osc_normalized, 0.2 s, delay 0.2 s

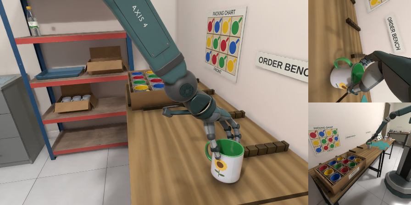R 394 -596 110, -21 -35 -91, 85 -53 0, 73, tips 15 3 125, 22 89 125, 4 91 125. Base. Camera -62 -535 442, 87 27 -41, 28 -96 -5

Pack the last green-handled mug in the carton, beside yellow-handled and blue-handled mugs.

[0.003, 0.000, 0.236, 0.000, 0.000, 0.000, -0.21, 0.000, 0.000, 0.000, 0.000, 0.000, 0.000, 0.000, 0.000, 0.000, 0.000, 0.000, 0.000]
